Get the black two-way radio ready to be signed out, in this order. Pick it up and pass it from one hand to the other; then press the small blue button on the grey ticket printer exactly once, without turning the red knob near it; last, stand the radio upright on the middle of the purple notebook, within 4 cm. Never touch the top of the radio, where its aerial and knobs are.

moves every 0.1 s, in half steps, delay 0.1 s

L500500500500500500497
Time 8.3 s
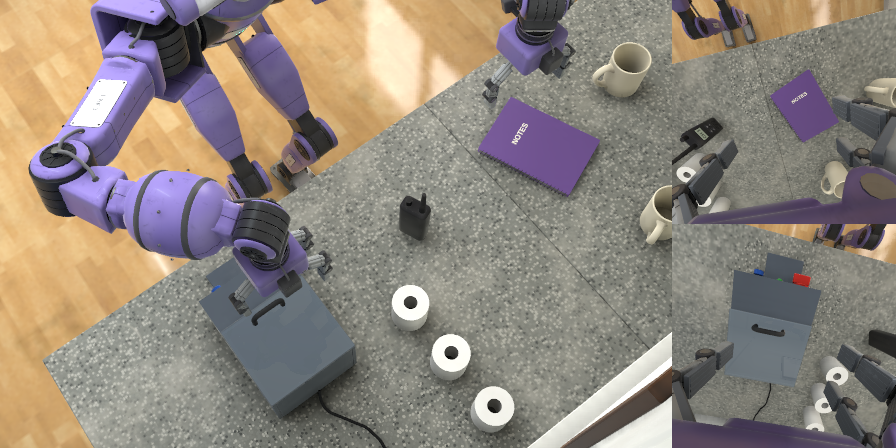C567 R466824359500600500581500559128e388777389 L574823455500600500581500559128e569776538

L501490496497506494500
L501476490490516485490
L500464482485530476500
L499456478480540467493
L499458474479546461500
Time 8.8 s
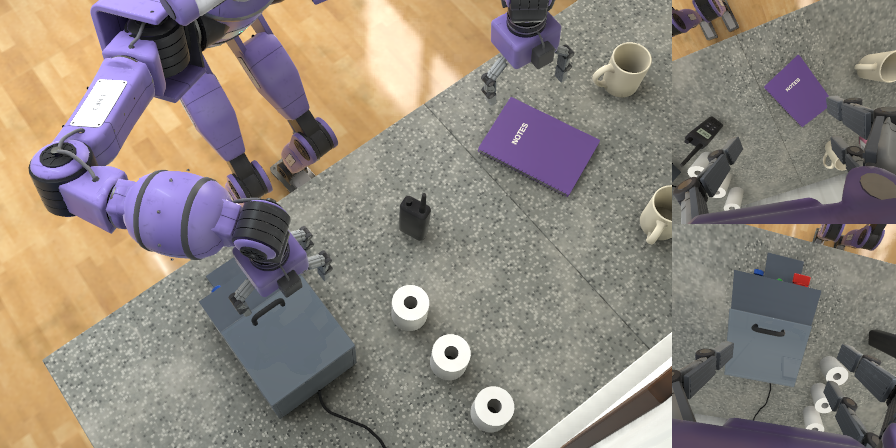C567 R466824359500600500581500559128e388777389 L574817452513599490589492544116e569775539

L501466476481548459496
L501474476483550459500
L499480478485550458496
R503502504503504496500 L497486479487548458500
R511506511506512489495 L497490479489548458497
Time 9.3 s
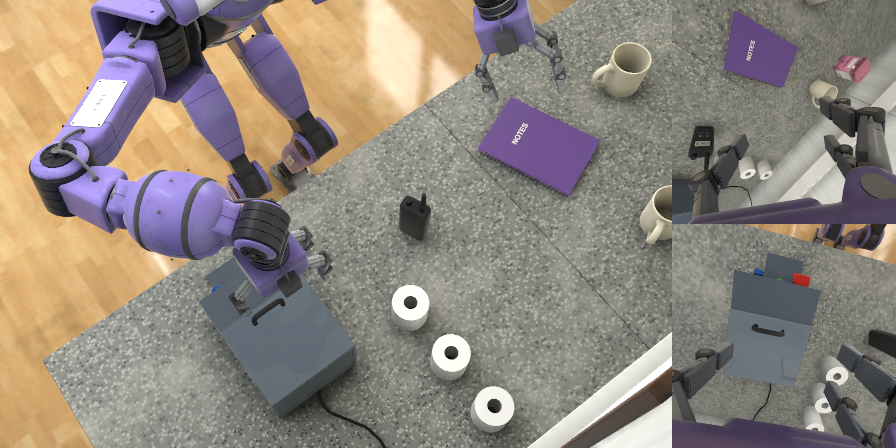C567 R466824359500600500581500558128e388777389 L574809445539584462591459504104e568777547

R519508521509520479500 L494494481492550457500
R528510530512528471489 L492496481492550457497
R534512537515532466500 L490498483494548457500
R537514539517534462485 L490500485494548457497
R539512539521534460500 L488504484494548455500
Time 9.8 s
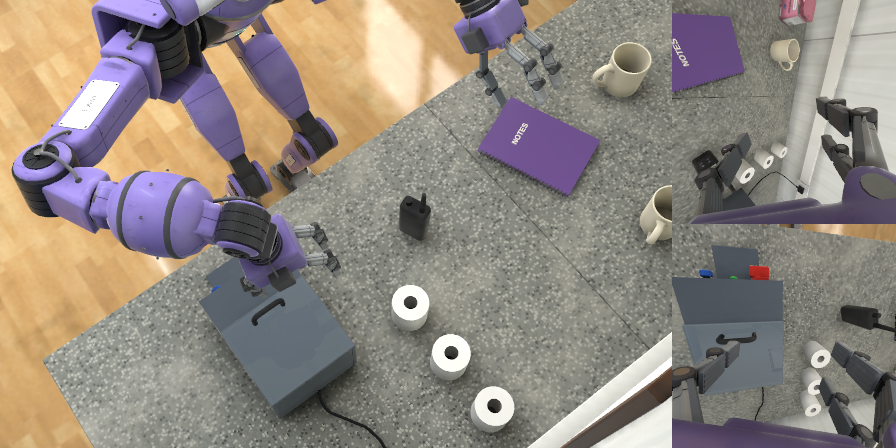C567 R473827367526596507589473536114e380780390 L572807440546561436559425470096e566781559

R539508539523532463495 L486508484496548455497
R541506540525530463500 L484512486496546455500
R543508542527530463493 L485512488494546455500
R543508542529528463500 L483514488494548457500e485522540
R543506544531526464493 L481518489494548457495e486518532
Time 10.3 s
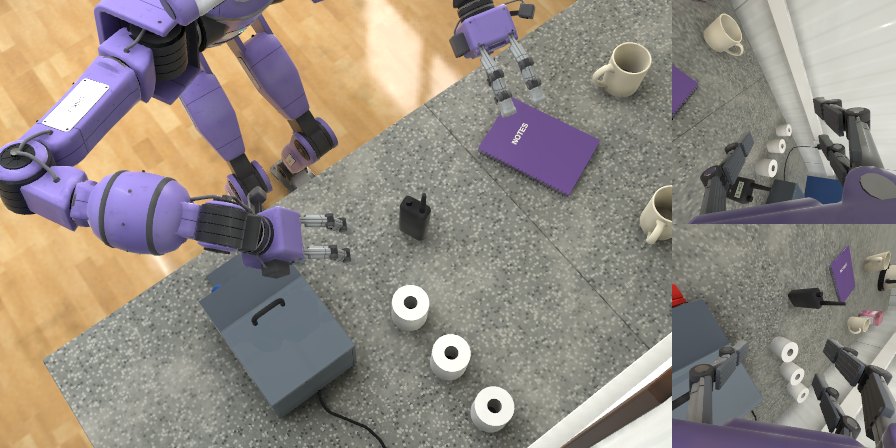C567 R484830378560579515580439499099e368784394 L567810436533540414504409459091e562786570

R543508544533526466500 L479518491492548455500
R543510544536526468493 L479526493494548455497
R541514542540526471500 L479526493492548457500
R537518541540526473494 L477526493490548456500
R535522541541528477500 L474528495487548458500
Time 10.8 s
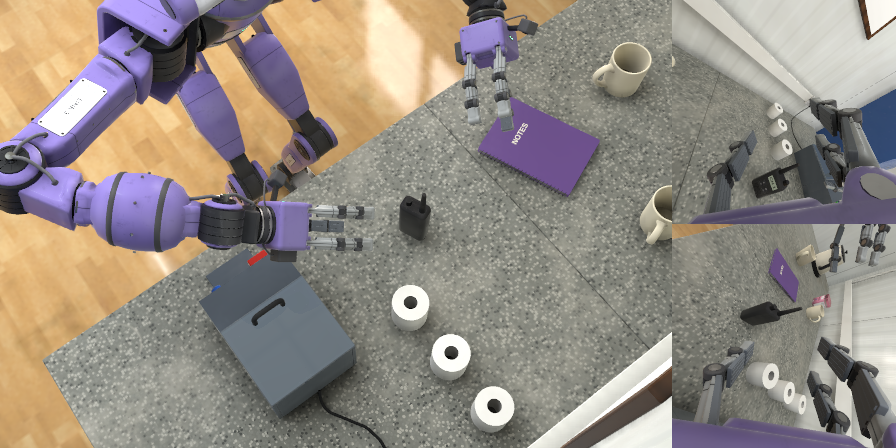C567 R496832390584551518554427459083e362788395 L561816433504524403449417477083e559788576

R533526541541528479500 L472530498487548458496
R529532540541528481500 L472534500487550460500
R525538538543528483500 L471538502485550462500
R521542537542530485500e516548482 L471540504483552463500
R520548535540532485500 L473540505480552465500
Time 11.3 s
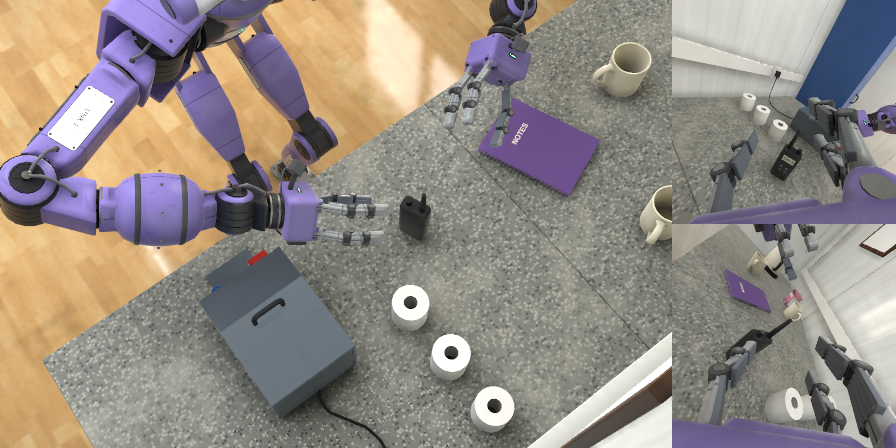C567 R504841401595529509524444421080e365795393 L553825433465517408419444520079e562788571

R516554534538532487500 L473542509480554467500
R514554532538534487500e539564477 L473542509478554469500
R510560530538536487500e547572478 L472546511477556473500
R508564529538536489500e548592484 L474548515475556477500
R505562527534532490500 L476548515477554479500
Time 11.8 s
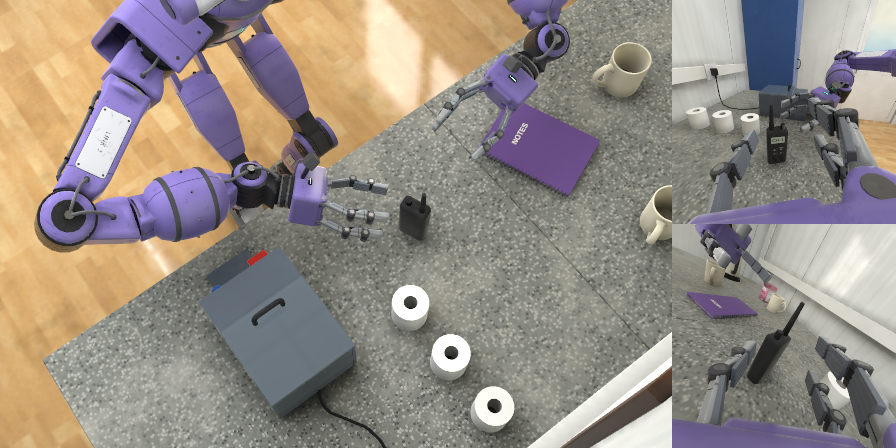C567 R508857410597518485490477403080e374814387 L546838436427515433432478570079e570790553

R503552523527528491500 L478544515478550483500
R502542518521522495500 L482534512481542487500
R502530512515516496500 L487522508487530490500
R501516506508510497500 L492512503495516495500
L496504501
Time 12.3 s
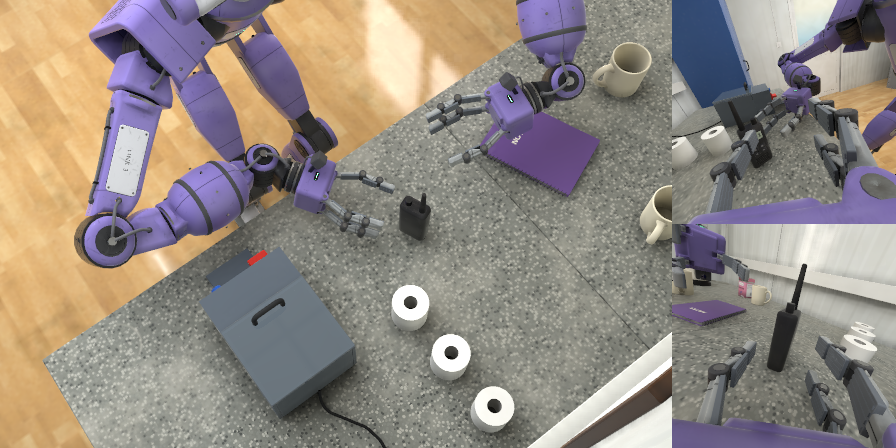C567 R509868415593517468468500405080e384836387 L541847440409517463462500592079e575796535

hold
hold
R502500500
R510502499500506500500 L500500498
R518502500500514500500
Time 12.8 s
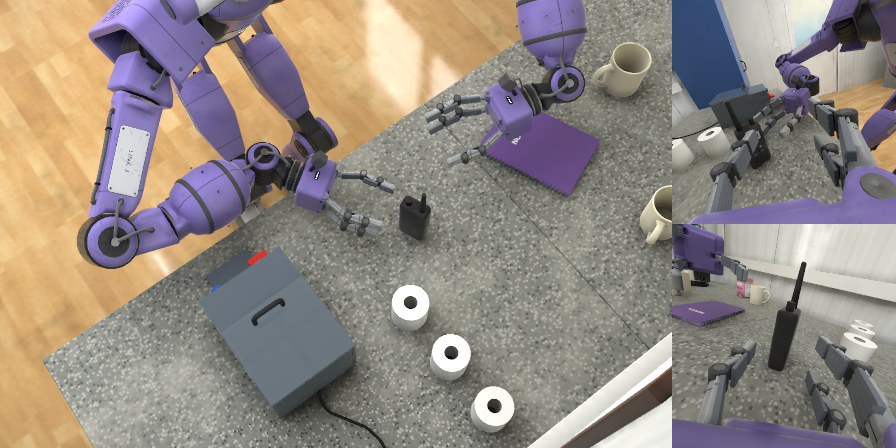C567 R509869415593517467467500406080e385837387 L541848440409517463463500593079e575797533

R528502502500522500500
R533504498500526500491
R537508493500520500500e570536507
R538508487500512502484
R534506484500506500500
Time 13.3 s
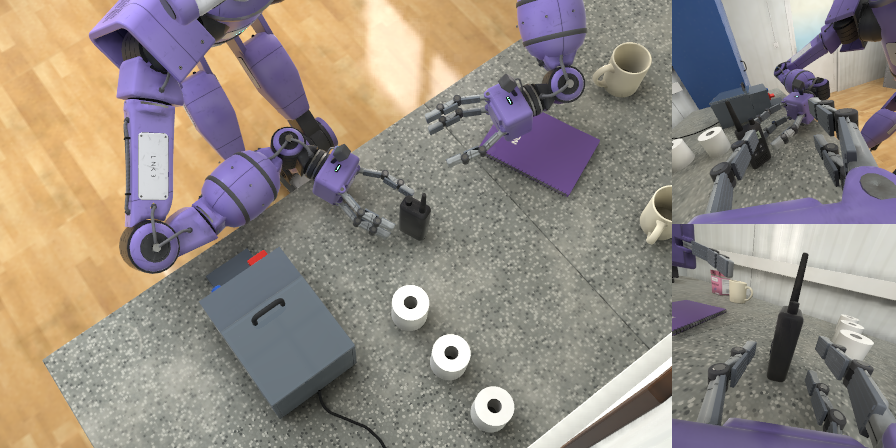C567 R516870414586517451451500413080e401848389 L541848440409517463463499593079e575797533

R526506485
R513502490500500500500
R504500499
hold
R500500500500500500460
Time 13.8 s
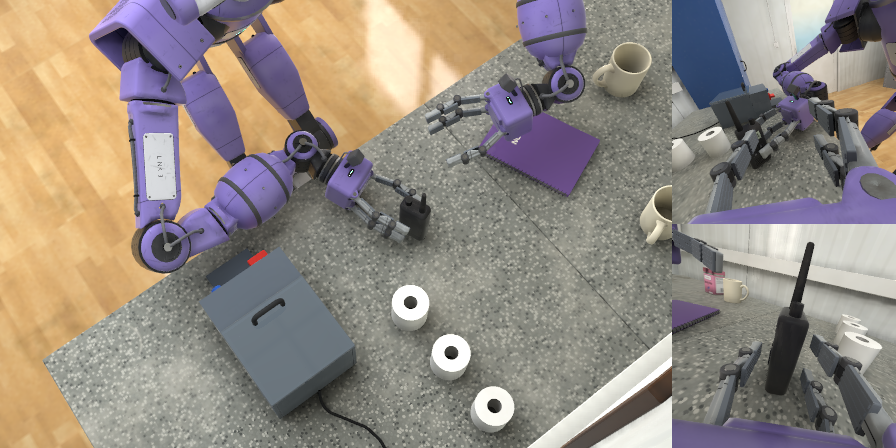C567 R522871412584517449448500414064e406849389 L541848440409517463463499593079e575797533

R500500500500500500460 L500500500
R500500500500500500460
R500500500500500500460
hold
hold
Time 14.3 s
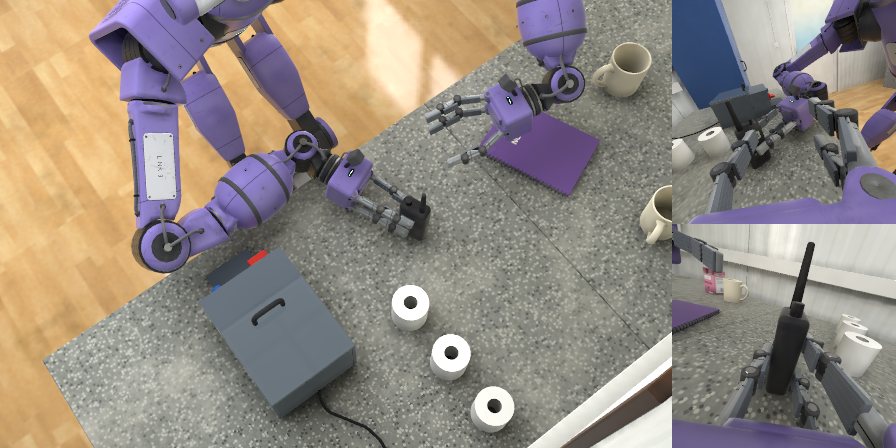C567 R522871411584517449448500415033e406849389 L541848440409517463463499593079e575797533

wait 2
R500478500
R500456502500496500500
R497442510500486500500
R494442517500476500500
R493458521500468500500
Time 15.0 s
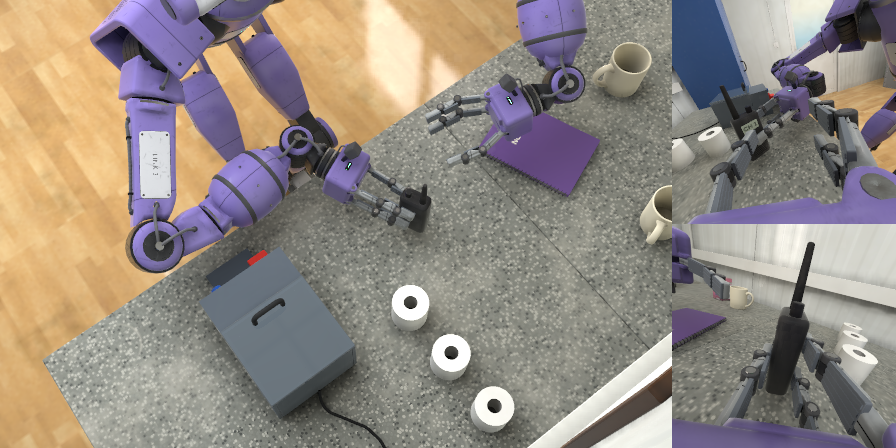C567 R522862413588518455455500411033e405844387 L541848440409517463463499593079e575797533

R493478523500466498500
R491488523500466498500
R491488523500466500500
R491488523500466500500
R493488523500466500500
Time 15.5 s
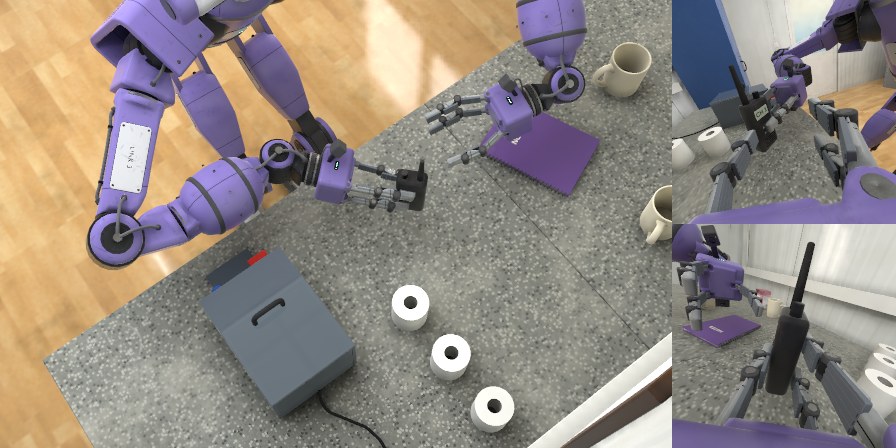C567 R520856419597518485485500401033e391830384 L541848440409517463463499593079e575797533

R491490523500464498500
R491490523500464498500
R491488523500466500500
R491490523500468500500
R491490521500470500500
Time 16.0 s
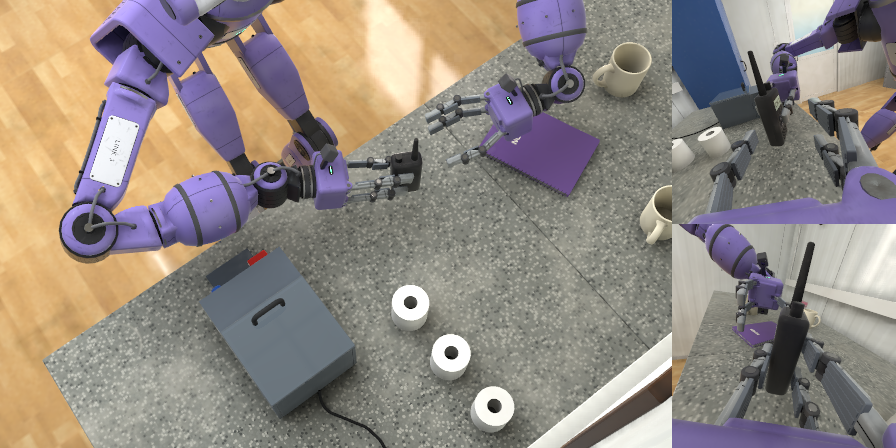C567 R517853426597517518518500402033e381823385 L541848440409517463463499593079e575797533

R492492517500474500500
R494492513500480500500
R497496510500486500500
R497498504
hold
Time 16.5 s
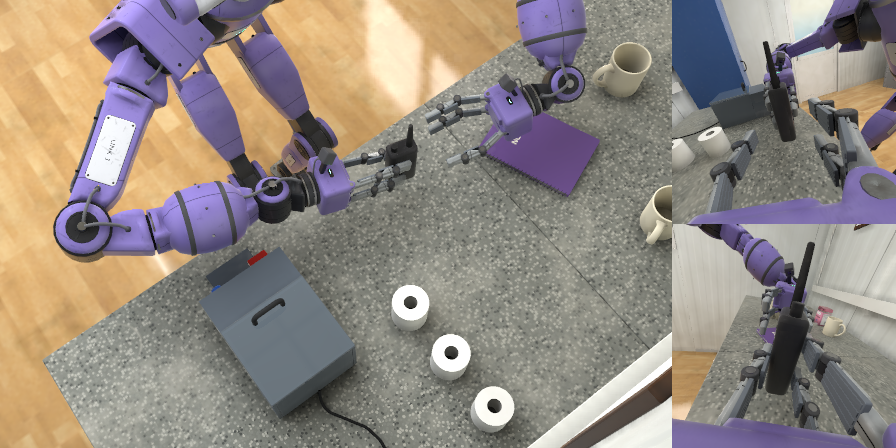C567 R516851430591518536537500407033e379823386 L541848440409517463463499593079e575797533

R500498500500500498500
hold
hold
L483502494
L466506485
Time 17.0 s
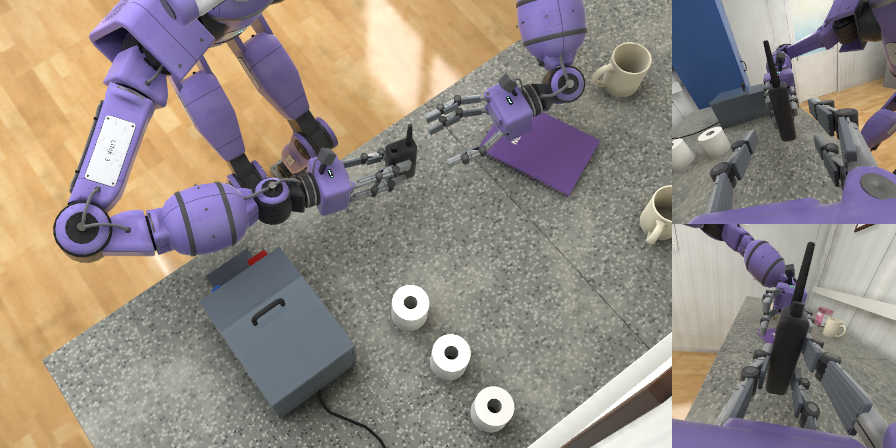C567 R515851430591517537538500407033e379824386 L541848440409517463462499593079e575797533

L450510479
L444512479498500500491
L448510481
L458508484500500500485
L466506485e500498486
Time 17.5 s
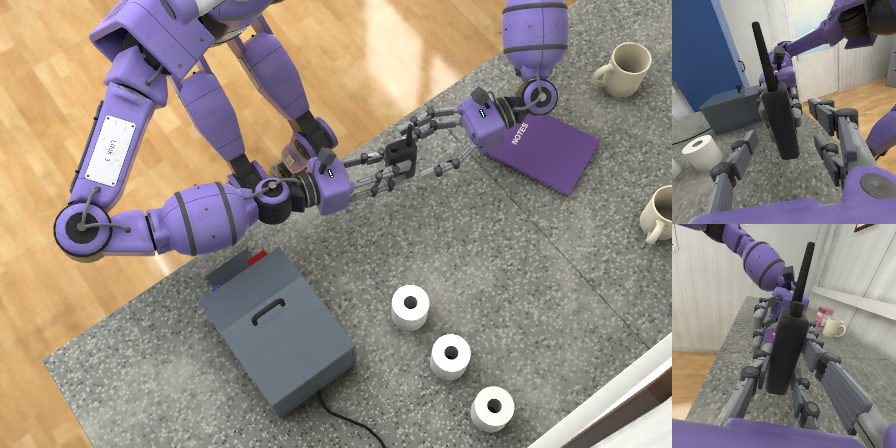C567 R515851430591517537538500407033e379824386 L527850434409517463463500593079e575798530

L473504488
L487502494
hold
hold
L500500502500500500460
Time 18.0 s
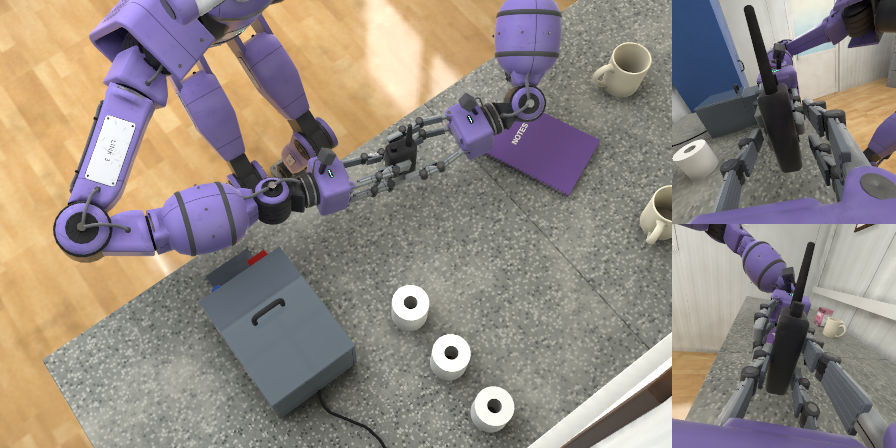C567 R515851430591517537537500407033e379824386 L523851432409517463463500593064e575798528

L500500500500500500460
L500500500500500500460
L500500500500500500460
hold
hold
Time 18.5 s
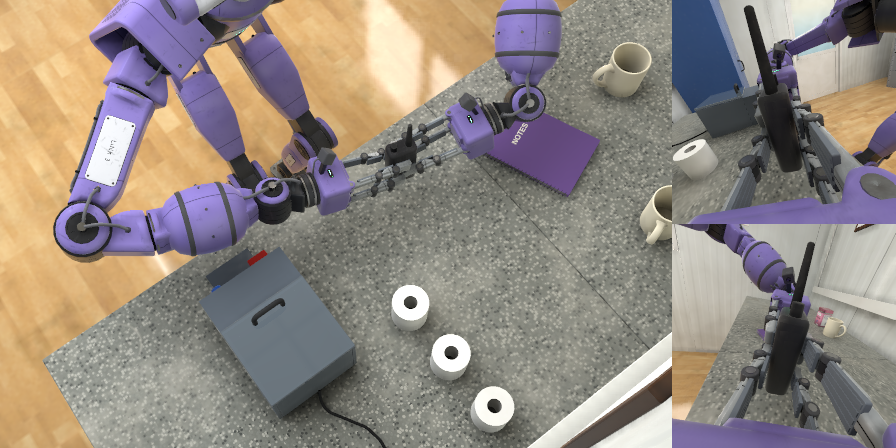C567 R515851430591517537538500407033e379824386 L523851433409517463463500593033e575798528

hold
hold
hold
hold
R500500500500500500528
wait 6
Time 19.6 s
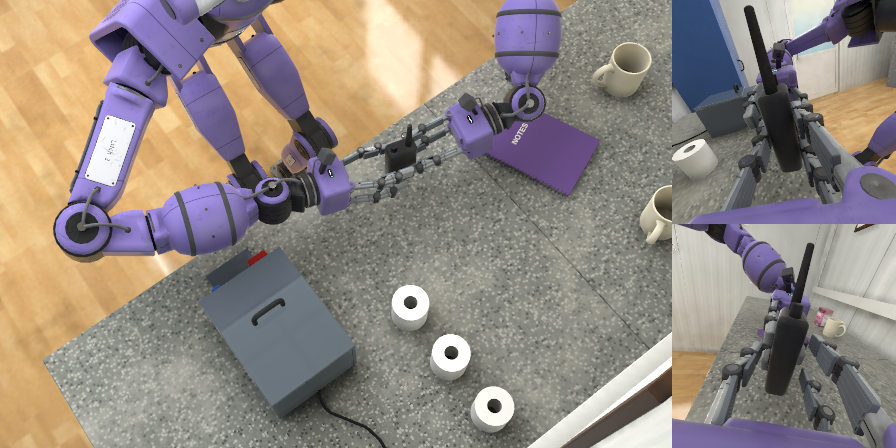C567 R515851430591517537538500407061e379824386 L523851433409517463463500593033e575798528

hold
R488498496
R467494488
R442490478
R421490472
R412496476500500500494 L508498503500498500500
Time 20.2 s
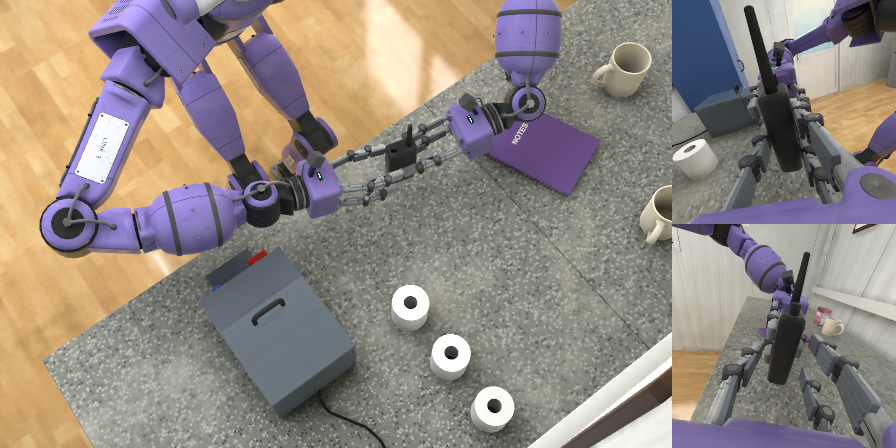C567 R511850428591517537537500407061e370824389 L523851432409517463463500593033e575798528

R414506491500500498500 L519500507500494500500
R421514500500500498489e423500552 L535502513500490500500
R427518503500500498500e429496551 L548504518500484500500
R429518503501500496484e437496552 L558502522500482500500
R431518501501502496500e443488551 L558502522500482500500
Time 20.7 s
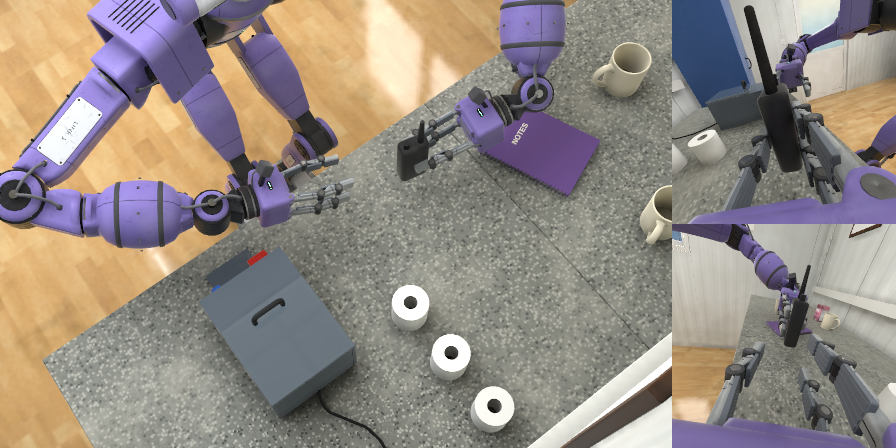C567 R486852424592517536537500407051e347822403 L530852435412517456455500590033e575798534

R436516500500506498500e445486553 L556504519500482500500
R436514498500508498494e446494559 L558504520500482500500
R435514491500510498500e440514573 L560504522500482500500
R431514487500512498493 L560504522500482500500
R426514482500518498500 L566504523500480500500
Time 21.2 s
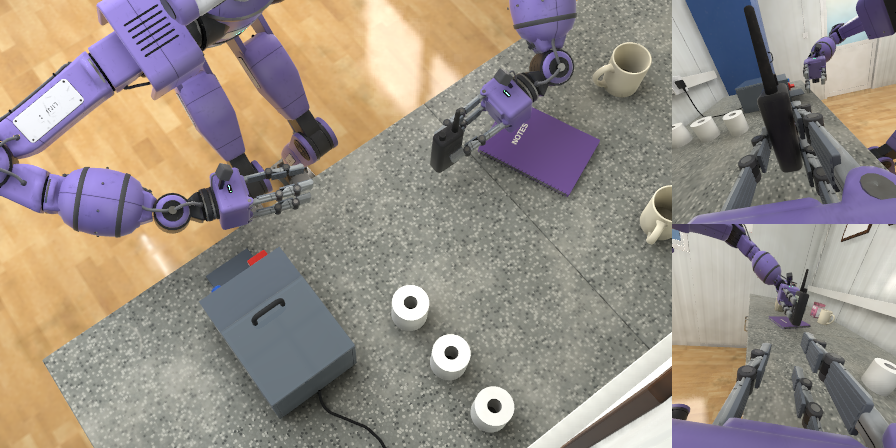C567 R469855424593516532533499405039e330820420 L545853440420518443442500581033e573796545

R420512476502522498493 L573504526500476500500
R416512467503528496500 L575506528500476500500
R415512459501532496494 L577506528500476500500
R416510451500534498500e463506612 L577504526500476500500
R421508443500536498497e475506600 L577506526500476500500
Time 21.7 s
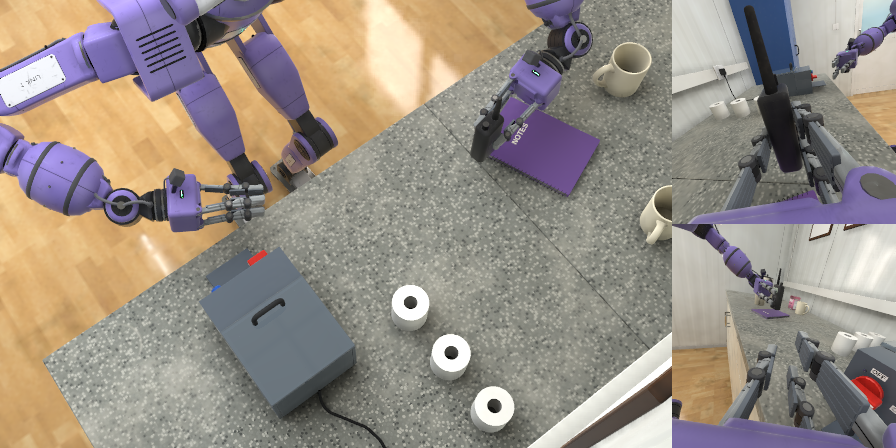C567 R445859416599514509509499400019e315823449 L567854448435518426425500566033e571795554

R425508438500538498500e484514591 L575506528500476500500
R428508432501538496500e492520576 L573506528498476500500
R431508424501536496500 L569504525498478500500
R438508419500536498500 L560504520500482500500
R451508425498536498500 L543502514500486500500
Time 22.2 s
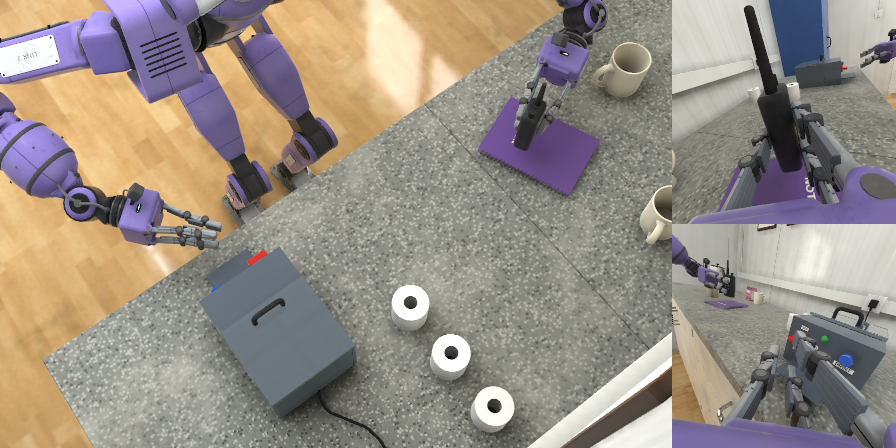C567 R424861398596512475475500403016e311826472 L587856456453517413412500547033e569795558

R468506433498538498500 L529502510500490500500
R489504448499538496500 L515500506500494500500
R509502461499536496500
R518502470498536498500
R519500474498532498500
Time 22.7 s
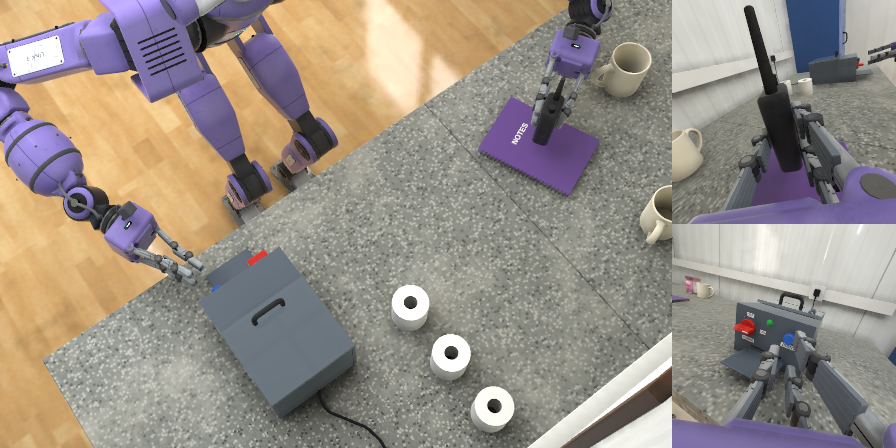C567 R418862382582509444444500417016e314839479 L595857458460517410408500540033e569795559

R516500482498526498500
R511500489500518500500
R507500495500508500500
R502500498
hold
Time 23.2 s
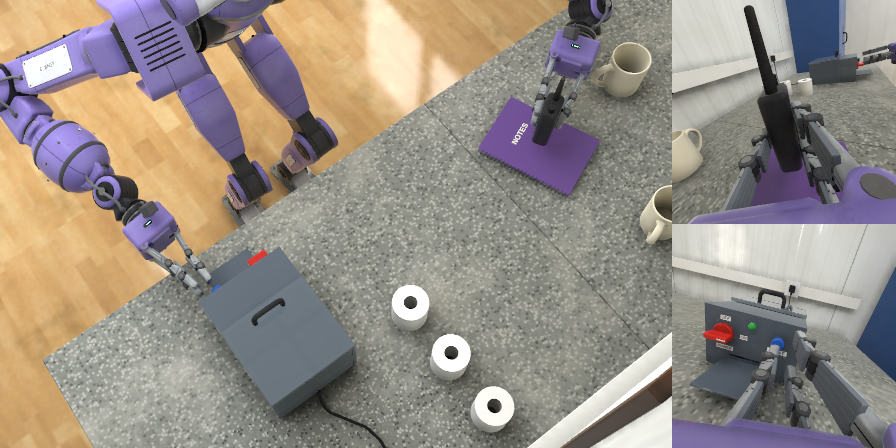C567 R422863377569507428428500431016e319852480 L595857458460517410408500540033e569795559

hold
R507500491
R515498480
R515498480
R510500485
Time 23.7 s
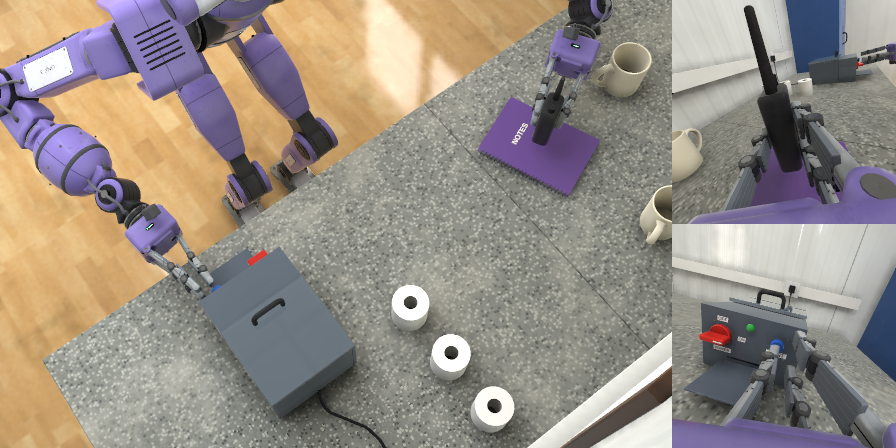C567 R423862376569507428428500431016e319853476 L594856458460517410408500540033e569795559

R510500487
R509500489
R507500493
R505500493
hold
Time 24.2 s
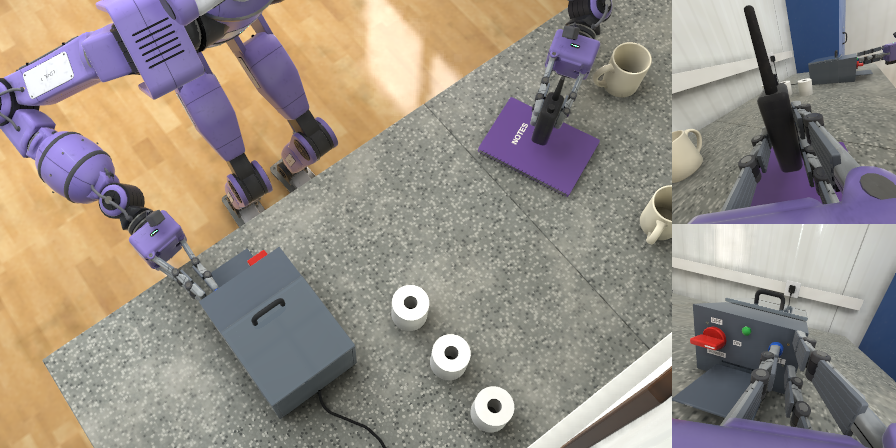C567 R425862372569507428428500430016e320854472 L594856458460517410408500540033e569795559

R505500493500502500500
hold
hold
R491500509 L502518498
R476500527500498500514 L502536498e509508477
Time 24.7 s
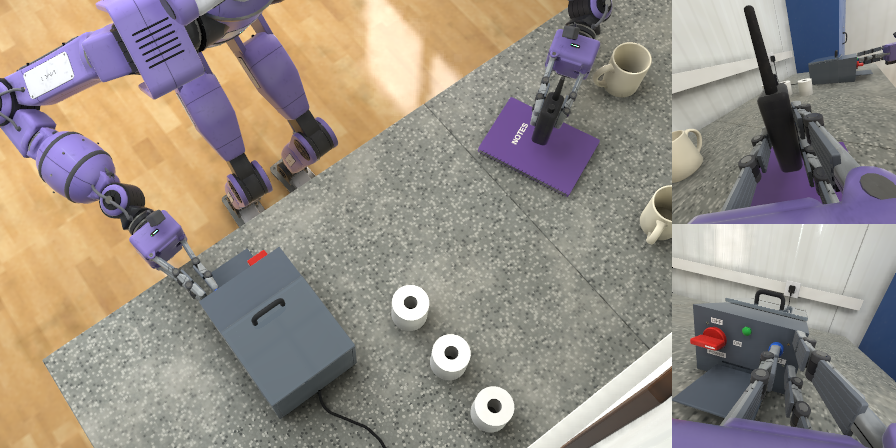C567 R425862372569507428428500431015e320854472 L594856458460517410408500540033e569795559

R469498538502488502500 L500542500e512512473
R467496540502480502529 L500536500e509514481
R469498536502474502500 L498530502
R474496529502472502540 L500518500
R479496525502472502537 L500512500
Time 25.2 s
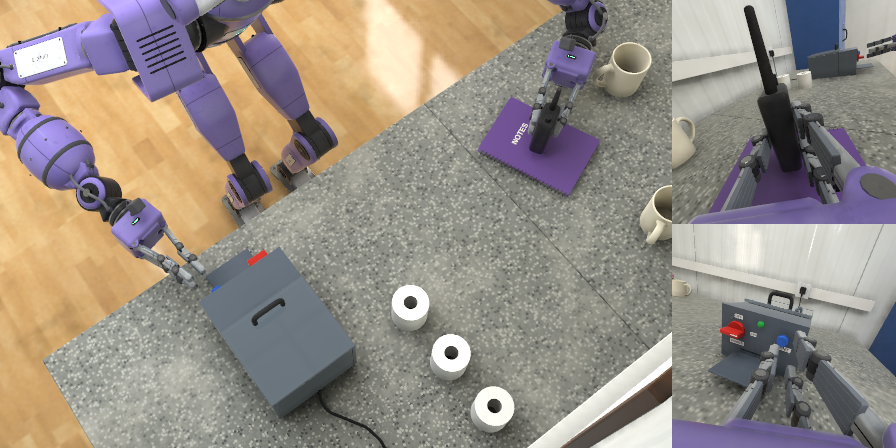C567 R418862382578509438438500421021e314841482 L595866458460517410408500540033e572799554

R481496524500474500528e487452488 L500510500
R484498518500480500500e491464489
R489498511500486500500e495480495
hold
hold
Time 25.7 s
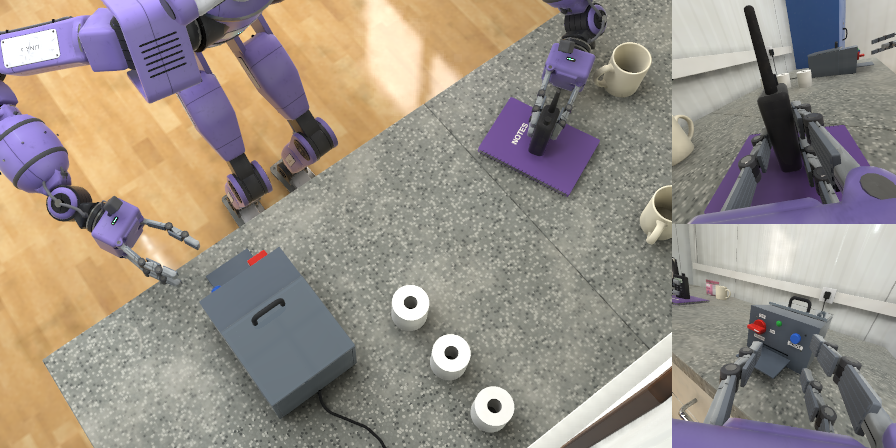C567 R413861387589510455455500411064e311830480 L595868458460517410408500540033e572800553

hold
hold
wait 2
R502502498
hold
hold
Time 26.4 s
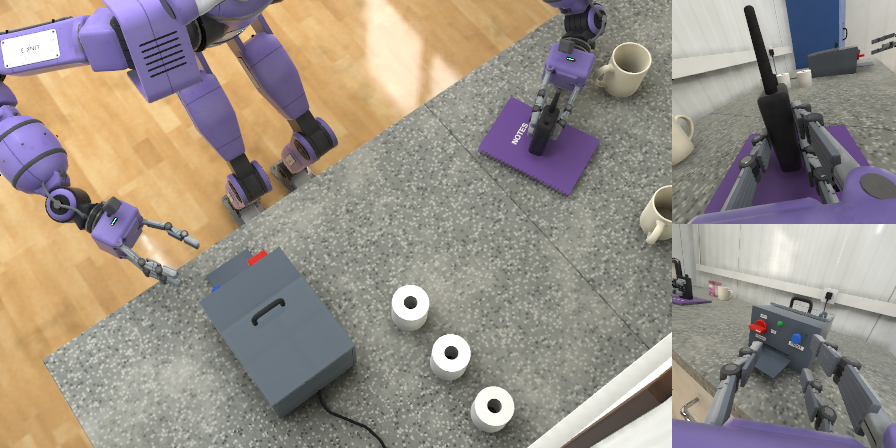C567 R413861387590510457457500410064e311830480 L595868458460517410408500540033e572799553

hold
L500500500500500500500
hold
hold
hold
L500500500500500500528
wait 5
